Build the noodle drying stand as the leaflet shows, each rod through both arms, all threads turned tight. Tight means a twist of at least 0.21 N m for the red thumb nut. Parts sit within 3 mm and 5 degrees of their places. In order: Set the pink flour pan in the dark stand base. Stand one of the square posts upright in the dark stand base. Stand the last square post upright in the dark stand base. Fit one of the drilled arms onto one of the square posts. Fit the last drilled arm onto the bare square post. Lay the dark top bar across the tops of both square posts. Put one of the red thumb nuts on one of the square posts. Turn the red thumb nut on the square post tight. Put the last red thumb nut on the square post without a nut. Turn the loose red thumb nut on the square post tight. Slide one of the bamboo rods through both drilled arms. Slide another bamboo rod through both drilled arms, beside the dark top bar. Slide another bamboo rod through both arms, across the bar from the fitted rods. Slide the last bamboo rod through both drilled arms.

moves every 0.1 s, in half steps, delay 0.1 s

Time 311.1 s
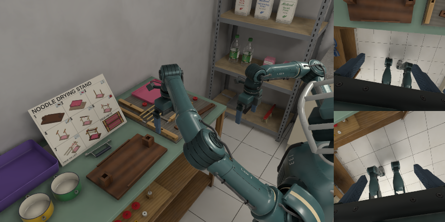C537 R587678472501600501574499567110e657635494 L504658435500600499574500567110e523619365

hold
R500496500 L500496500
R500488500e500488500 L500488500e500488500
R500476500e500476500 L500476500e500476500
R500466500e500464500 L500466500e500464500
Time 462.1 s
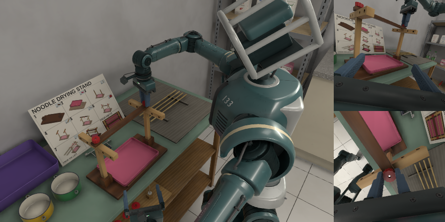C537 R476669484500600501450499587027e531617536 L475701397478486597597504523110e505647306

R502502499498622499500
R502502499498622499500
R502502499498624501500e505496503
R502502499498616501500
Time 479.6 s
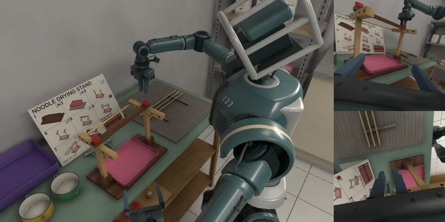C537 R474672518499600501580501440020e543619543 L475701397478486597597504523110e506647306

R568530602502502499500
R568538602
R566544603
R564546601
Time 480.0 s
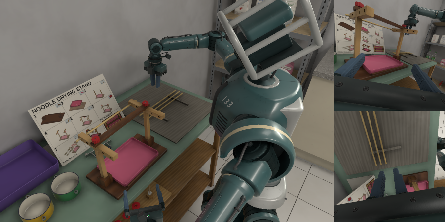C537 R488678539499600501580502440020e561621549 L475701397478486597597504523110e506647306

R563548599
R565548597500502500500
R565550597
R565552597
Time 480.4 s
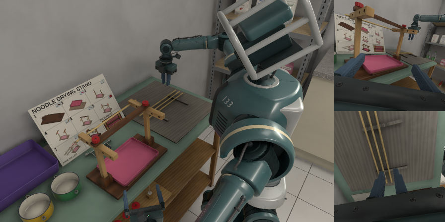C537 R501688560499600501579501439020e575623550 L475701397478486597597504523110e506647306

R562554595502502499500
R562554595
R564556595499502498500
R563558591
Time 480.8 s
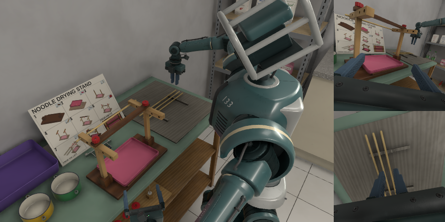C537 R515700581500600501579501438020e581623550 L475701397478486597597504523110e506647306

R557560582
R547558570
R530552544
R514544521
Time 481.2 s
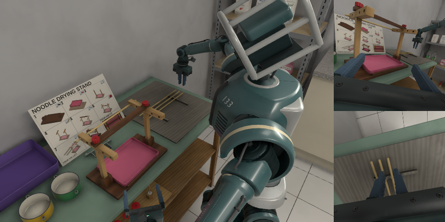C537 R526712597501600501579500438020e577626550 L475701397478486597597504523110e506647306

R503526505
R500510500
hold
hold
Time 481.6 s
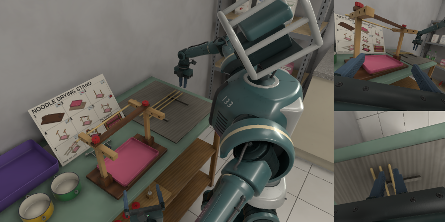C537 R527716598500600501579500438020e575628550 L475701397478486597597504523110e506647306

hold
R500500500500502500500
R500510500
R500530500e478506502
R500544500
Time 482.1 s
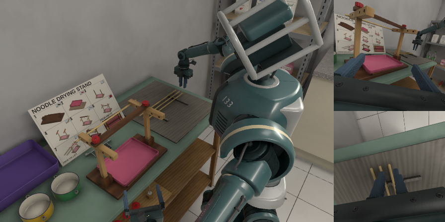C537 R527717598500600501578500438020e574628550 L475701397478486597597504523110e506647306

R498544501
R502540499
R500534500
R500524500
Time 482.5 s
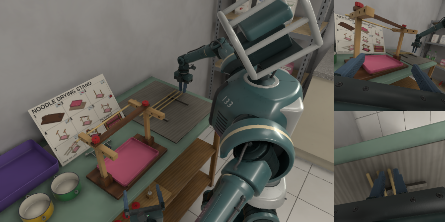C537 R527726598501600501578500438020e569631549 L475701397478486597597504523110e506647306

R500518500
R500510500
hold
hold
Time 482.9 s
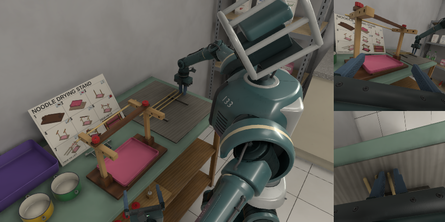C537 R527730598501600501578500438020e567634548 L475701397478486597597504523110e506647306

R500500500500500500479
hold
hold
hold
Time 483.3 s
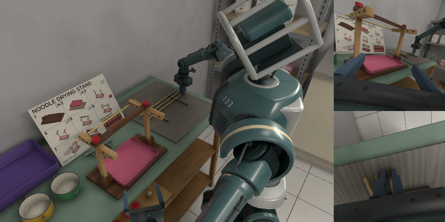C537 R527730598500600501578500438008e567634548 L475701397478486597597504523110e506647306

hold
hold
R499466498
R498430494498500501500
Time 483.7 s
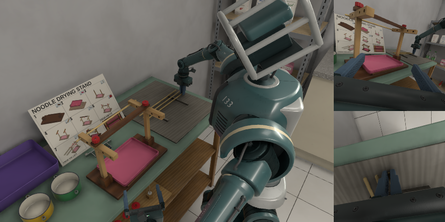C537 R527730598501600501578500438006e567634548 L475701397478486597597504523110e506647306

R499398480493502496500
R501386463487502489500
R502384446485500483500
R503386433485498483500
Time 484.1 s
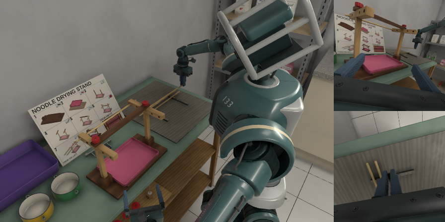C537 R527708593505600496577493437006e576626550 L475701397478486597597504523110e506647306

R501390425485496483500
R501394423488496485500
R496404422490494486500
R491418426493494487500
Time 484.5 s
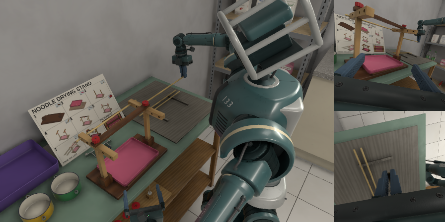C537 R527686578516598488577480440006e584622549 L475701397478486597597504523110e506647306

R483448436494496491500
R477478452
R483496474
hold
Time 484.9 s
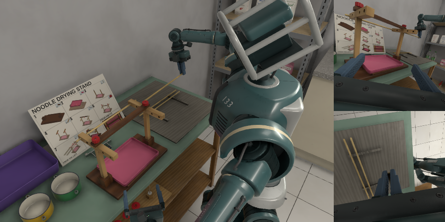C537 R523677566521597485577474442006e584622549 L475701397478486597597504523110e506647306

hold
R500500500
hold
R497500497
R494500493
R491500490
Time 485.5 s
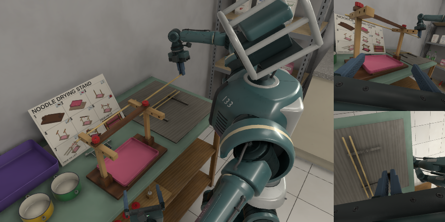C537 R523677565521597485577474442006e583622549 L475701397478486597597504523110e506647306

R491500490
R493500489
R494500491
R494500491
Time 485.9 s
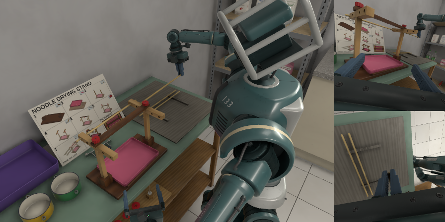C537 R521677563521597485578474442006e582622549 L475701397478486597597504523110e506647306

R493500489
R493500489
R494500491
R495500495
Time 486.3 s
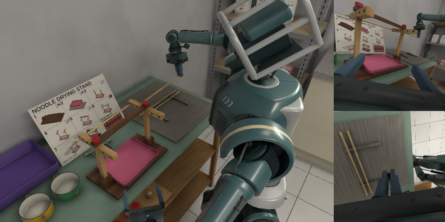C537 R520677561521597485578474442006e581622550 L475701397478486597597504523110e506647306

hold
hold
hold
R487500483
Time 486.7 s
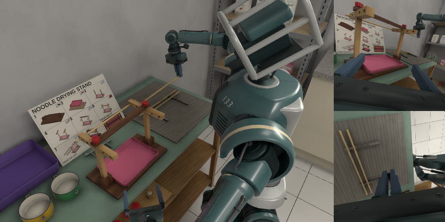C537 R519677560521597485578474442006e581622550 L475701397478486597597504523110e506647306

R474500463
R459500445
R452500436
R446500429e454494500 Le500500500
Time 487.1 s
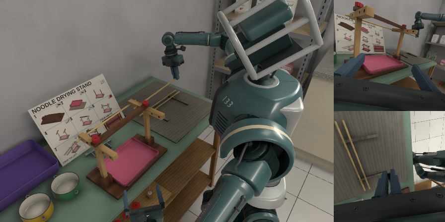C537 R513677552521597485578474442006e577622550 L475701397478486597597504523110e506647306

R444500428
R443498426
R445500425498500501500
R443500424
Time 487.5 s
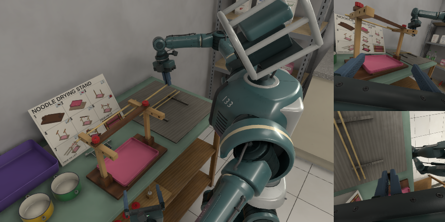C537 R502677537521597485578475442006e567621549 L475701397478486597597504523110e506647306

R443500424
R443500426
R446500427
R446500429e435496480
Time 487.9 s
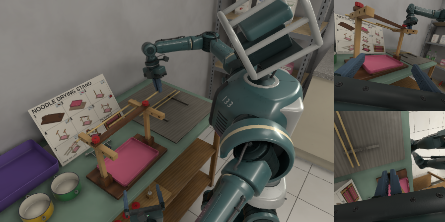C537 R490677521520597485578475442006e554621547 L475701397478486597597504523110e506647306

R452500436e441494478
R460500449e451496480
R471500462e465500484
R485500481
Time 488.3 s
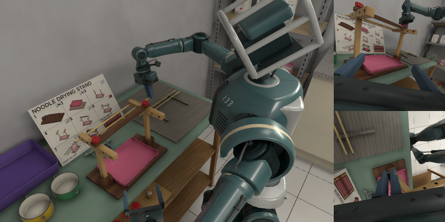C537 R480677508520597485578475442006e541621542 L475701397478486597597504523110e505647306

hold
R500500500
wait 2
R497500497
R494500493
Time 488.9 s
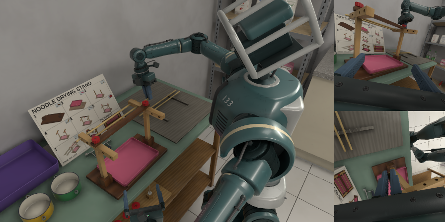C537 R479677507520597485578475442006e539621541 L475701397478486597597504523110e505647306

R494500491
R493500489
R493500489
R491500490
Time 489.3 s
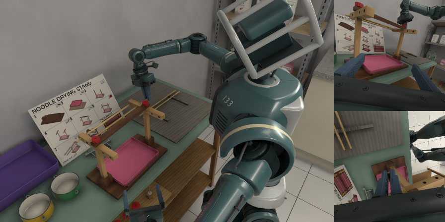C537 R478677505520597485578475442006e538621540 L475701397478486597597504523110e505647306

R492500492
R494500491
R496500491
R497500495
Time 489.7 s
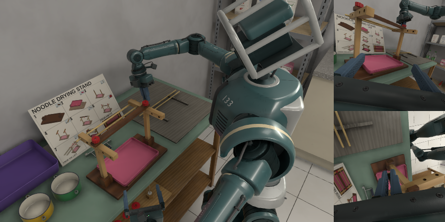C537 R476677503520597485578475442006e536621539 L475701397478486597597504523110e505647306

hold
hold
hold
R493500489
R484500477
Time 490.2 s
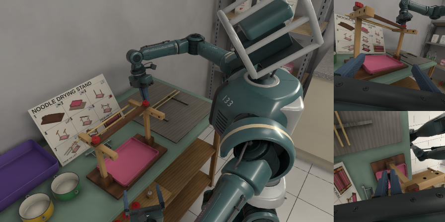C537 R476677502520597485578475442006e535621539 L475701397478486597597504523110e505647306

R478500473
R479498475
R484498479
R490500486
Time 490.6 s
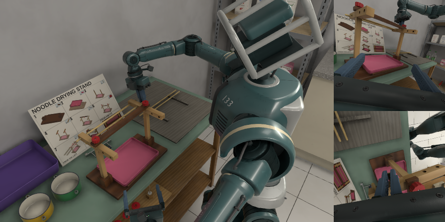C537 R472677498520597485578475442006e531621536 L475701397478486597597504523110e505647306

R496500493
hold
R500500500
hold
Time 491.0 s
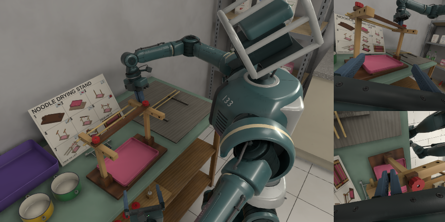C537 R471677496520597485578475442006e529621535 L475701397478486597597504523110e505647306

R500500500500500500514
hold
hold
hold
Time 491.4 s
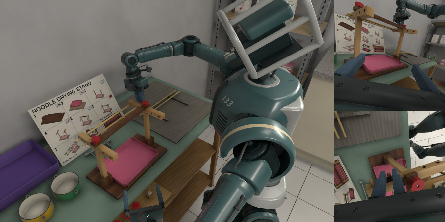C537 R471677496520597485578475442020e529621535 L475701397478486597597504523110e505647306

hold
hold
R511486518498498501500
R521474540499492502500
R531480564496474507500
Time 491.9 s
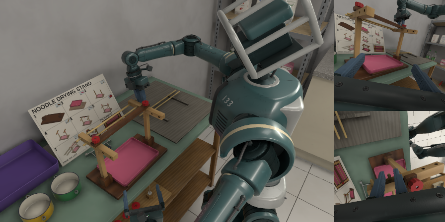C537 R472675498520597484578475443020e530621535 L475701397478486597597504523110e506647306

R539498577495454512500e558496532
R544516588493440514500e567502534
R545526592492432517500e570506531
R545534594494426518500
